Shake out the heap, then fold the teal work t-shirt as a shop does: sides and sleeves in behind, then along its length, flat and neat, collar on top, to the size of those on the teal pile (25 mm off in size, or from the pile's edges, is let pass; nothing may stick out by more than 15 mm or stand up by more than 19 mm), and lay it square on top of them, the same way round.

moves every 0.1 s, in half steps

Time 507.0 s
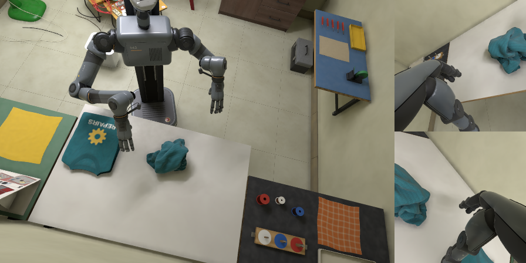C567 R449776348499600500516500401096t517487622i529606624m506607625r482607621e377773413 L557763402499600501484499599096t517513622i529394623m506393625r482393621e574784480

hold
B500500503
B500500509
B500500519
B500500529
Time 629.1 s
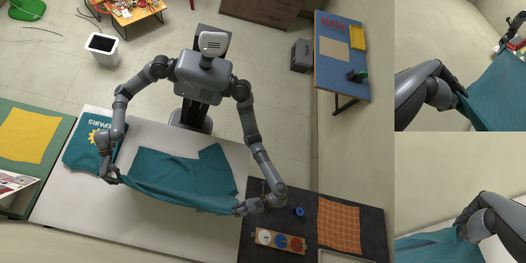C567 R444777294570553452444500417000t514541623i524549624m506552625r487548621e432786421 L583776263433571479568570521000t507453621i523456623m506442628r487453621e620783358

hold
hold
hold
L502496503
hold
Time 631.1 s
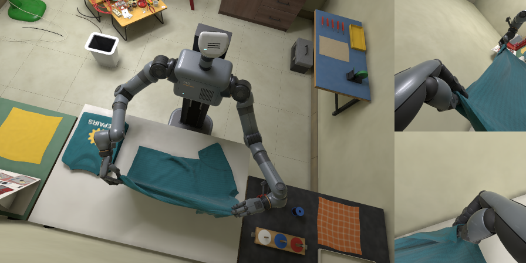C567 R444777294570553452444500417000t514541623i524549624m506552625r487548621e432786421 L583777263433571479568570521000t507453621i523456623m506442628r487453621e620783358

hold
R500506496 L500500500
R498516489500502500500
R497524483501504502500 L499502498
R497530479 L496502498
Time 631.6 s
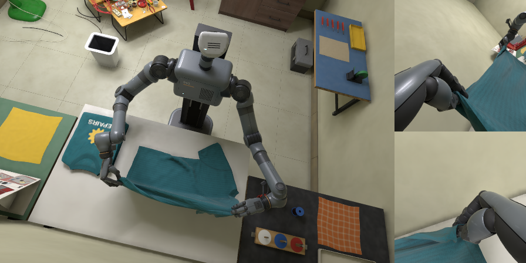C567 R444780291569554451442500418000t514541623i524549624m506552625r487548621e433787420 L583777263433571479568570521000t507453621i523456623m506442628r487453621e619783358

R497532479501504502500 L497502499
R497532479 L497502499
R498532480501504502500 L497502499
R498534480501504502500 L497502499
R498534480501504502500 L497502499
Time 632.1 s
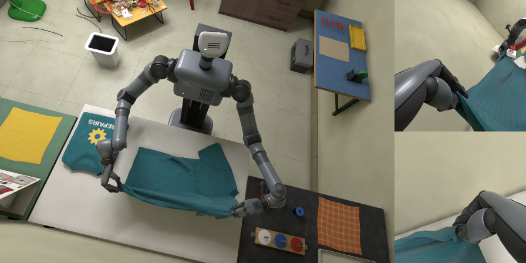C567 R443788286567555450440500420000t514541623i524549624m506552625r487548621e436789416 L582778262433571479568570521000t507453621i523456623m506442628r487453621e619783358

R498534480501504502500 L496502500
R498534480500504500500 L497502502
R497534483501504502500 L497502502
R498534485501506502500 L497502502
R498534485501506502500 L497502502
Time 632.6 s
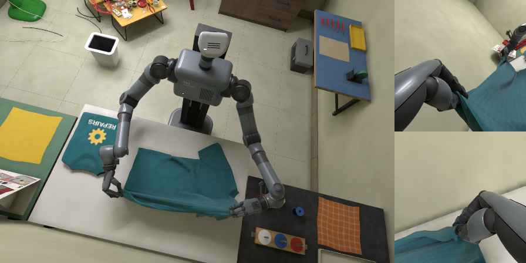C567 R442799280564556448437500422000t514541623i524549624m506552625r487548621e440791412 L581778262433571479568570521000t507453621i523456623m506442628r487453621e618784358

R500536484501504502500 L494502501
R500536484501504502500 L494502501
R500536484501504502500 L494502501
R499536487501504502500 L492500502
R499536487501504502500 L493500504
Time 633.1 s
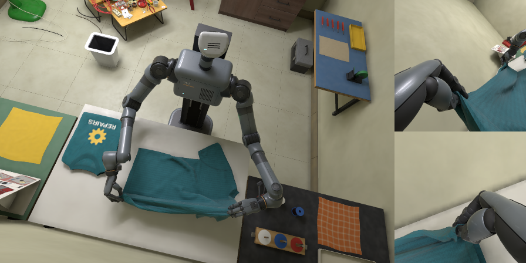C567 R442809276562557446435500424000t514541623i524549624m506552625r487548621e444792409 L579779263433571479568570521000t507453621i523456623m506442629r487453621e618785358

R500536488503504501500 L493502504
R499528491501504502500 L494502501
R499518494501504502500
R498508497
hold
